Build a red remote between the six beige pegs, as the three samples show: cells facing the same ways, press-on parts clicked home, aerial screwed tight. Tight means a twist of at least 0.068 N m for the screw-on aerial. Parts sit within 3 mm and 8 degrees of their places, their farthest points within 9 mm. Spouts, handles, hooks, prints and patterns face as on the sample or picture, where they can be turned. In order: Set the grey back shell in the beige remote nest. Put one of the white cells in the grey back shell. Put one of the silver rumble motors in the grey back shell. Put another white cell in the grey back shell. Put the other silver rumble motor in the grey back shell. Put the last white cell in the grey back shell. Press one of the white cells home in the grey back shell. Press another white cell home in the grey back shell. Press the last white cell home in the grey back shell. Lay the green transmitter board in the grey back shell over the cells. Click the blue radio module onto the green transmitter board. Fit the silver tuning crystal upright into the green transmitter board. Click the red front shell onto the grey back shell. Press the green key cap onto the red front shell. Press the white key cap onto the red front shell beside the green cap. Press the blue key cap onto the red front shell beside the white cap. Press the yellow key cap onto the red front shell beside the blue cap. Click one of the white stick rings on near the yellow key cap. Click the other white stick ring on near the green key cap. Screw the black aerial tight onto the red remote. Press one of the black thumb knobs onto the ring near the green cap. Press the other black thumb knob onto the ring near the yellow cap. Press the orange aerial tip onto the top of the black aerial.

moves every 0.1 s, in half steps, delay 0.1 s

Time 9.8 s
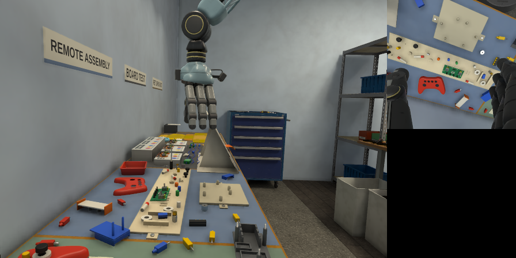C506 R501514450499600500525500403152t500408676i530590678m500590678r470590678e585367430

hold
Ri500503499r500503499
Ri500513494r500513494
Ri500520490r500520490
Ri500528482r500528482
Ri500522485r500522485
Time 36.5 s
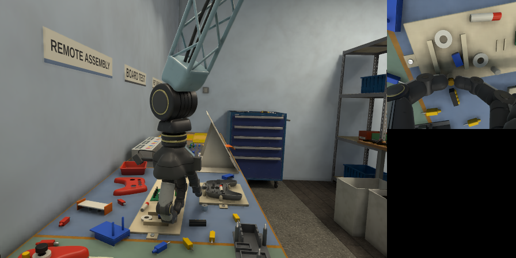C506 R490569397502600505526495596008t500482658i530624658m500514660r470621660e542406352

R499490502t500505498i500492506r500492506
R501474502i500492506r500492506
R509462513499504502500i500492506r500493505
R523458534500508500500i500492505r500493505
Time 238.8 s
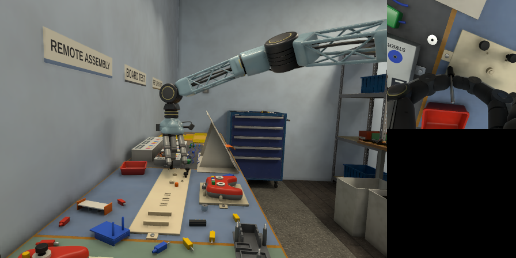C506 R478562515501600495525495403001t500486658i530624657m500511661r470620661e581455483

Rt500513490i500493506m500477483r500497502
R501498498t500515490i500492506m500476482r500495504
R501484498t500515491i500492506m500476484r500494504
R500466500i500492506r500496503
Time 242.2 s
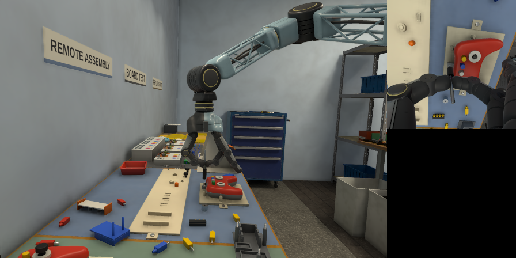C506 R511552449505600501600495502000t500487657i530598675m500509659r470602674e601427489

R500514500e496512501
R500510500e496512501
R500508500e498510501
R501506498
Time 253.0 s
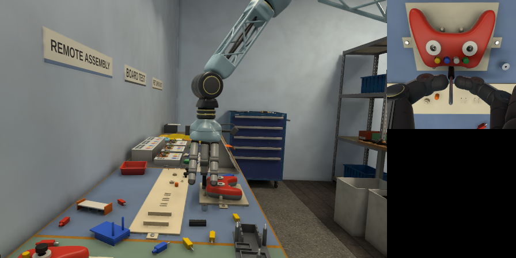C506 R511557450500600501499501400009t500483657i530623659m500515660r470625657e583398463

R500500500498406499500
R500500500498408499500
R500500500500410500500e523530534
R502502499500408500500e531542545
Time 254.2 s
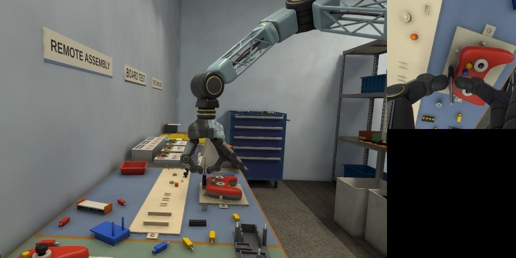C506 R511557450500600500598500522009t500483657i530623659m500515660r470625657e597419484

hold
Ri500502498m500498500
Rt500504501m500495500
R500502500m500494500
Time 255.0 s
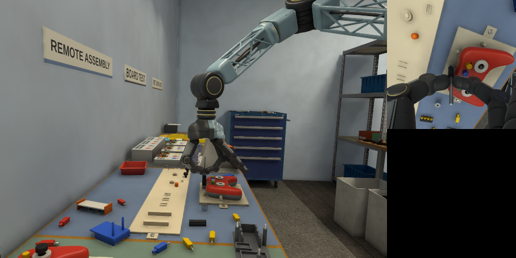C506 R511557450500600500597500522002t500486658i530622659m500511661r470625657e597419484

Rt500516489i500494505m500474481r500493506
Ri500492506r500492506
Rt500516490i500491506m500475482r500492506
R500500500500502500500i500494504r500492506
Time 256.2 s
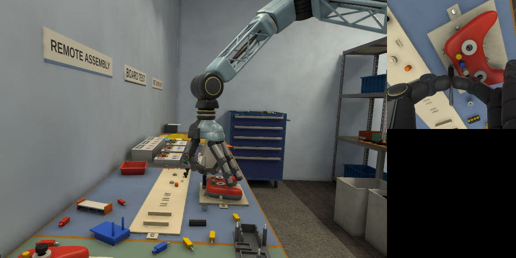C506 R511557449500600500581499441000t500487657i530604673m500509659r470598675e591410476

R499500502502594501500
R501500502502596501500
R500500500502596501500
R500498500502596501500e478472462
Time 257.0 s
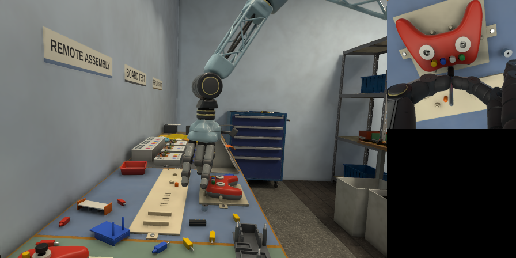C506 R510557450500600500449500414000t500487657i530604673m500509659r470594676e578394455

R502500501502604501500e472480452
R502500501500606500500
R502498501500610500500
R500500500501614498500
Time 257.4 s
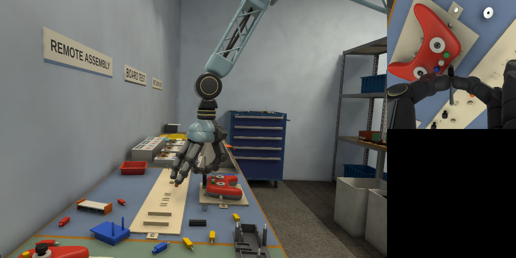C506 R511557450499600499404499473000t500488657i530604673m500509659r470594676e573390446

R501498498502614499500
R500498500502614499500
R502498501500614500500
R502498501500614500500
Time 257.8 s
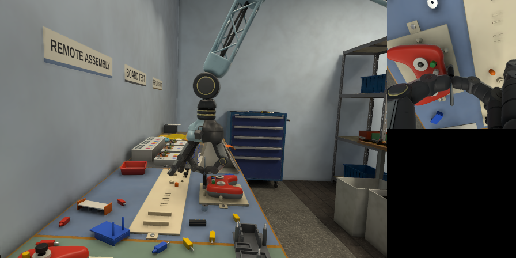C506 R510557450500600500410499544000t500488657i530605673m500509659r470594676e567388437

R502498501501614498500e475494451
R501498498501616498500
R500500500500616500500
R500500500502614501500
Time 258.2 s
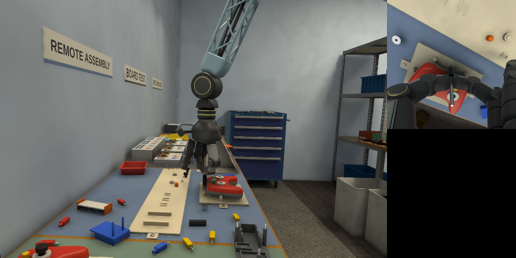C506 R511557450500600500472500596000t500488657i530605672m500509659r470594676e562387427

R501500498502614501500
R501500498501614498500e475504449
R500498500500614500500
R500498500500614500500
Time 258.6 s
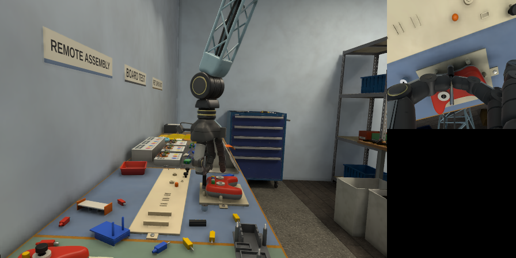C506 R511557450500600500551500586000t500488657i530605672m500509659r470594676e557387416

R501500498500614500500
R499500498500614500500
R500500500502614501500
R500500500502612501500e477516445
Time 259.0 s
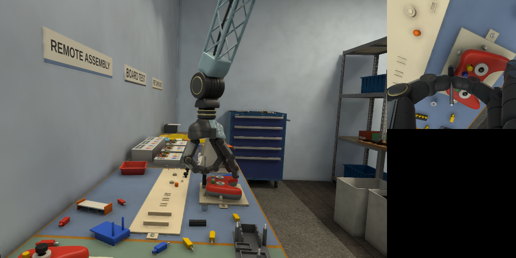C506 R511557450500600500598500521000t500488657i530605672m500509659r470594676e552390405

R500500500500610500500
R500500500500606500500
R498500499500600500500
R498500499502586501500
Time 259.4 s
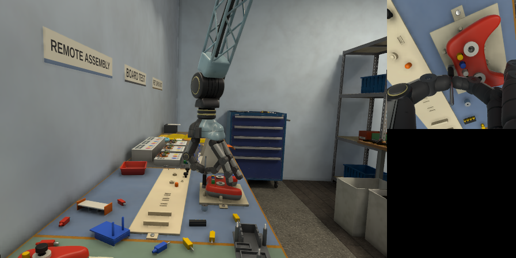C506 R511557450500600500580500439000t500488657i530605672m500509659r470594676e546395391

R500500500502566501500t500511494i500502499m500481489
R500500500500536500500t500503498i500501500m500494497e490514472
R500500500500512500500t500499500m500499500
Rm500501500
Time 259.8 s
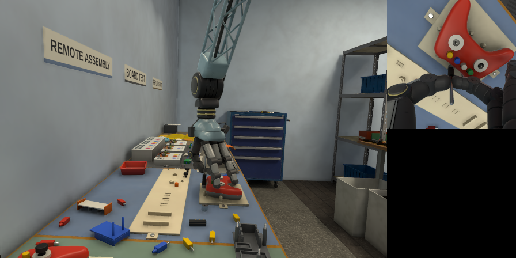C506 R511557450500600500557500418000t500487657i530605672m500510660r470594676e543397386

Rt500499499
Rm500500499
Rt500497499i500502499m500503499r500502499
Rt500497500m500504499
Rt500497500
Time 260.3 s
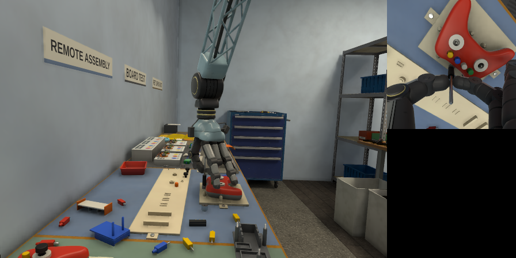C506 R511557450500600500557500418005t500484657i530605672m500512660r470595675e543398385

Rt500499500i500508495r500511494
R500500500500494500500i500513491r500519490
R500500500500472500500t500500501i500512491r500518490
R500500500500444500500i500506495m500500501r500517489
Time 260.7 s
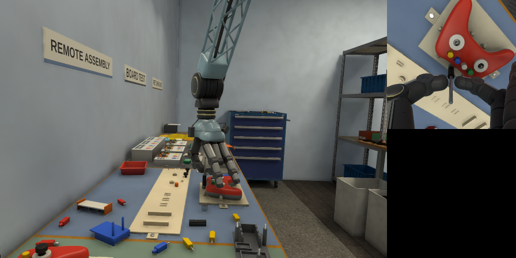C506 R511557449500600500564500423009t500482657i530615665m500515659r470612667e544397386

R501498502500420500500i500508493r500511491
R502500501500404500500i500507494r500508493
R500498500500396500500r500505496
R500500500498392499500i500503497
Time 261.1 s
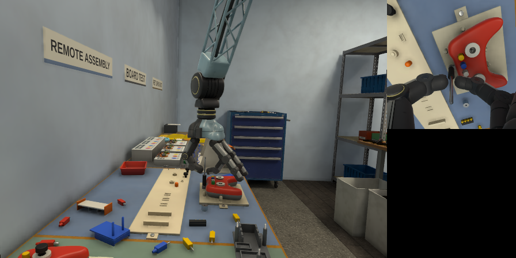C506 R511557450500600501597500477009t500482658i530624658m500515660r470623658e547393394

R500500500498390499500
R501500502500388500500e527480562
R500498500500384500500
R500498500498382499500
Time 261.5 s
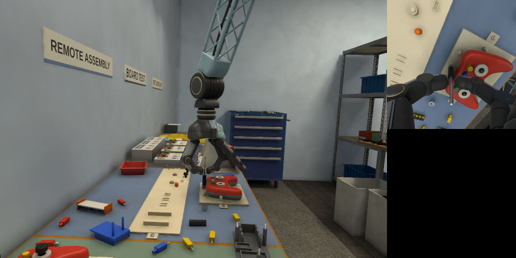C506 R511557450500600501584499554009t500482658i530624657m500515660r470625657e552389406

R500500500498382499500
R500500500498382499500
R500500500498380499500
R500500500498380501500
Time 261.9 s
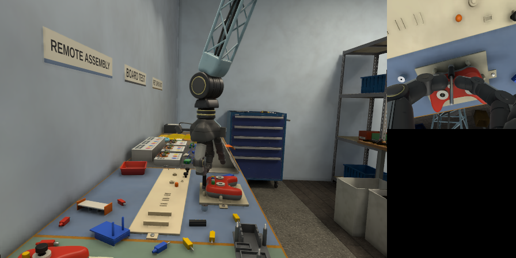C506 R511557450500600500514499599009t500482658i530624657m500515660r470625657e557387417

R500500500498380501500
R500498500500382500500e531498559
R498498499500382500500
R500500500498380499500
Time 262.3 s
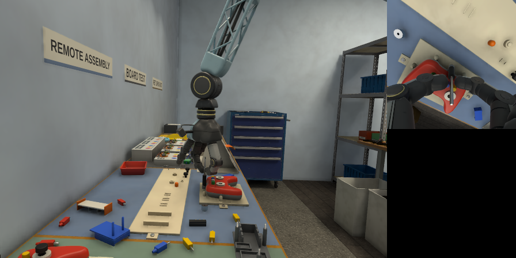C506 R510557450500600501442499582009t500482658i530624657m500515660r470625657e562387426

R502500501498380499500
R500500500498380499500
R501500498498382499500
R500500500498384499500
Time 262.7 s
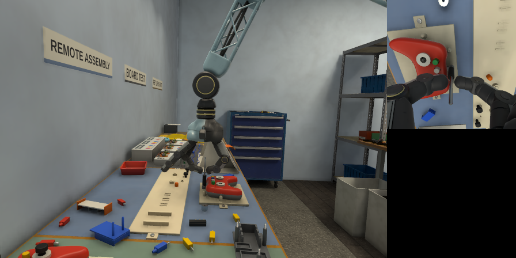C506 R510557450500600500400500509009t500482658i530624657m500515660r470625657e568388437

R500500500500388500500
R501500498500390500500
R501500498498392499500
R502500501498394499500e533522558
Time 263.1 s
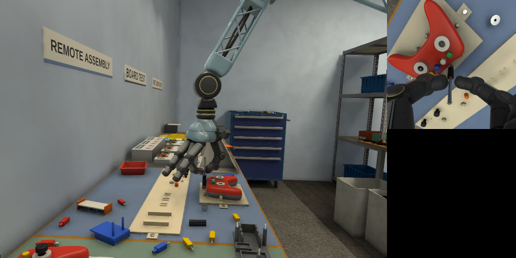C506 R510557449500600500432500427009t500482658i530624657m500515660r470625657e575392450

R502500501500396500500
R501500498500398500500
R501502498498400499500
R500500500498400499500e531532551
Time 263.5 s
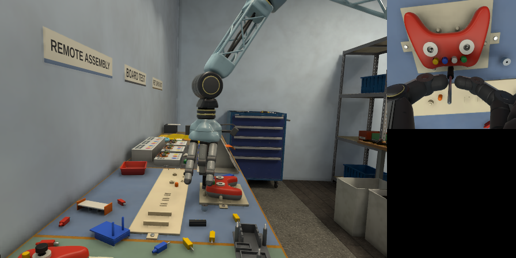C506 R511557449500600501490501401009t500482658i530624657m500515660r470625657e579395457

R501500502500402500500
R500500500500404500500
R501500498500406500500
R500500500498408499500e526530539
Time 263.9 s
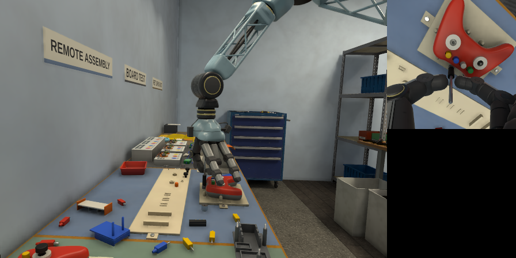C506 R511557449500600500557500418009t500482658i530624657m500515660r470625657e585401466

R502500501498408499500
R500500500498408499500
R498500499499408502500e521528529
R500500500500418500500
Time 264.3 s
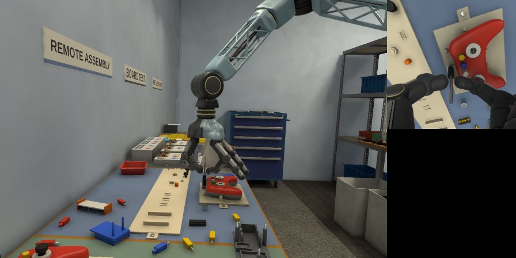C506 R511557450500600500598500478009t500482658i530624657m500515660r470625657e591408475

R502500501500430500500
R501500498500454500500
hold
hold
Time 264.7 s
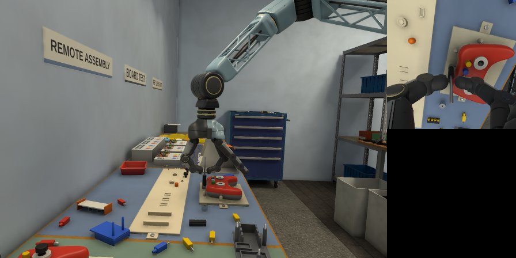C506 R511557450500600500599500513009t500482658i530624657m500515660r470625657e592411477

hold
R500500500500500500500t500503500m500497500
Rt500505500m500495500
Rt500505500m500495500
R500500500t500504500m500495500
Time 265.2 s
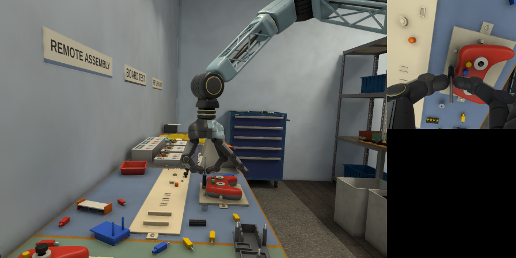C506 R511557450500600500599500513002t500486658i530624657m500512661r470625657e592411477

Rt500501499m500497498
Rt500507495i500496504m500487492r500497502
Rt500513491i500493506m500478484r500494506
Rt500515489i500493506m500475481r500493506
Ri500492506m500476483r500492506
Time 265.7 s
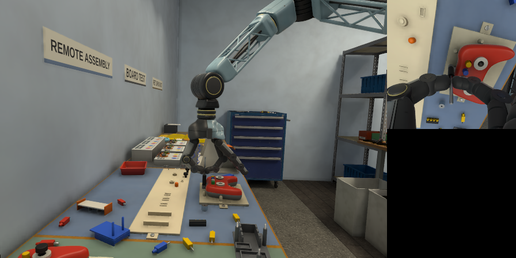C506 R511557450500600500599500513000t500487657i530622660m500509659r470622659e592411477

R498500499t500515491i500492506m500475483r500492506
R498502499500510500500i500492506r500492506e501504502
R500502500499532502500i500492505r500492505
R500500500499558502500i500492505r500492505e484474477
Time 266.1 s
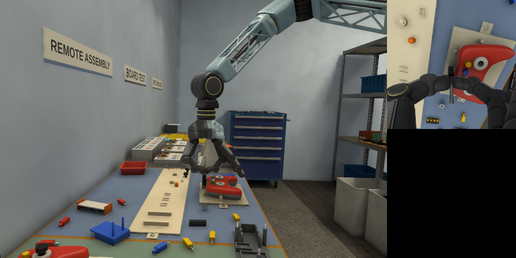C506 R511557450500600500599500510000t500488657i530612667m500509659r470613667e592411478

R500500500500578500500i500492505r500492505e468452453
R499500498500590500500i500492505r500492505
R500498500502594501500i500492504r500492504
R501498502502596501500i500495502r500496502
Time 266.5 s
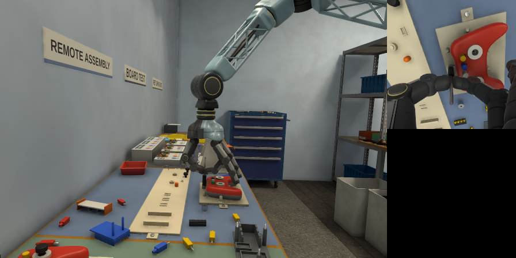C506 R511557449500600500592500461000t500488657i530603673m500509659r470603673e587404470

R500500500501596502500i500497501r500497501e479474465
R498500499501598502500i500496501r500497501
R500500500500598500500
R500500500500600500500
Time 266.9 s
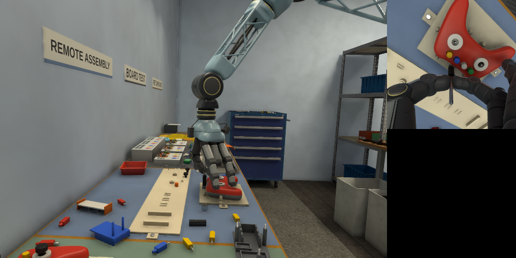C506 R511557450500600500546500411000t500488657i530597675m500509659r470597675e582398463

R500500500502604501500
R502498501502606501500
R500498500502608501500
R500500500502610501500
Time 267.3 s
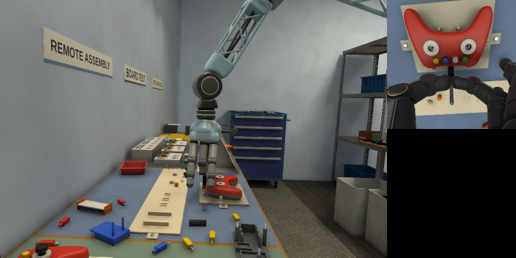C506 R510557450500600500474499403000t500488657i530594676m500509659r470595676e577393453

R500500500501612498500
R501500498501612498500
R502500501502614499500e471488450
R502498501502614501500
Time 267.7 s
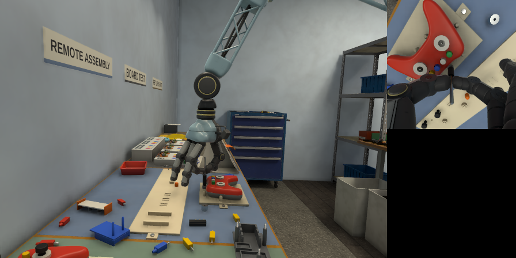C506 R510557450500600500408500460000t500488657i530594676m500509659r470595676e569389440

R500498500500614500500
R500500500500614500500
R500500500501614498500
R501498498501612498500
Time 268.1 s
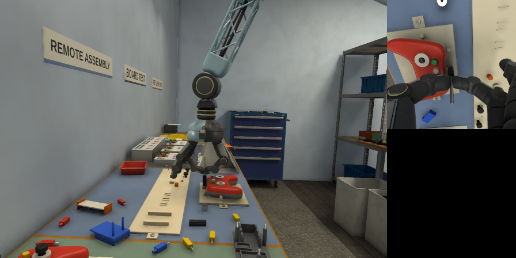C506 R510558450499600500409499541000t500488657i530594676m500509659r470595676e564387430

R500498500501610498500
R500498500502594501500
R500498500502574501500t500512493m500479487r500499500
R500498500500542500500t500505498m500491496
